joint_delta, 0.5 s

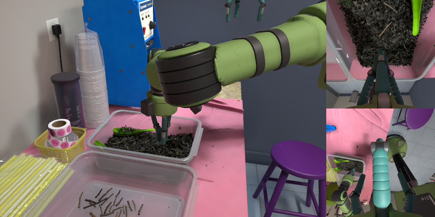R joints 115 5 -93 71 -66 97 -113, 477 32 1120, 0 0 -100, 0 -100 0, 102. L joints 31 80 -47 111 76 -79 99, 375 401 835, 0 0 -100, 94 -33 0, 8. Torso joints 717. Camera -200 752 1267, 76 -47 -45, -53 -85 0

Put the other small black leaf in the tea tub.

R500500500500500500500501 L479479483480471530509501
